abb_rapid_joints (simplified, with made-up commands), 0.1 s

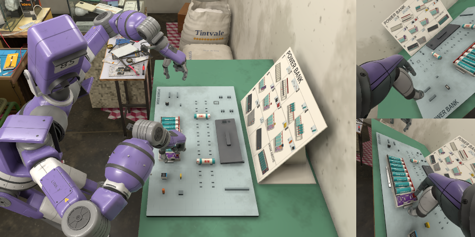R joints 119 56 -72 122 -96 69 -160, 477 -106 47, 0 0 -100, 68 73 0, 25, tips 15 19 124, 16 74 126, 6 43 74, -10 40 66. L joints 148 72 -92 121 85 -76 40, 489 252 113, 0 0 -100, -98 18 0, 32, tips 15 -14 124, 15 -80 125, 6 -43 74, -10 -40 66. Torso joints 339. Base. Camera 509 -857 911, -1 73 -68, 100 0 -1
T_ROB_R: MoveAbsJ [118.7,56.1,-71.6,122.1,-96.2,69.2,-159.8], v10, fine, tool0;
T_ROB_R: g_MoveTo 24.5;
T_ROB_R: Set_thumb [15.2,19.0,124.1];
T_ROB_R: Set_index [15.5,73.8,125.6];
T_ROB_R: Set_middle [6.4,43.3,74.0];
T_ROB_R: Set_ring [-9.8,40.2,66.1];
T_ROB_L: MoveAbsJ [148.3,72.4,-92.3,120.6,85.0,-76.1,40.0], v10, fine, tool0;
T_ROB_L: g_MoveTo 32.1;
T_ROB_L: Set_thumb [14.9,-14.3,124.5];
T_ROB_L: Set_index [14.7,-79.5,125.3];
T_ROB_L: Set_middle [6.2,-43.3,74.0];
T_ROB_L: Set_ring [-9.9,-39.9,66.0];
Set_torso [339.1];
Set_base [0.0,0.0,0.0];

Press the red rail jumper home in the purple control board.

T_ROB_R: MoveAbsJ [118.6,56.3,-71.5,122.1,-96.1,69.1,-160.0], v10, fine, tool0;
T_ROB_R: g_MoveTo 24.3;
T_ROB_R: Set_thumb [15.4,19.0,124.1];
T_ROB_R: Set_index [15.4,73.1,125.2];
T_ROB_R: Set_middle [6.3,43.0,73.9];
T_ROB_R: Set_ring [-9.8,40.2,66.2];
T_ROB_L: g_MoveTo 31.9;
T_ROB_L: Set_thumb [14.6,-14.3,124.6];
T_ROB_L: Set_index [14.7,-79.4,125.3];
T_ROB_L: Set_middle [6.2,-43.5,73.4];
T_ROB_L: Set_ring [-10.0,-40.1,65.6];
Set_base [0.0,0.1,0.0];
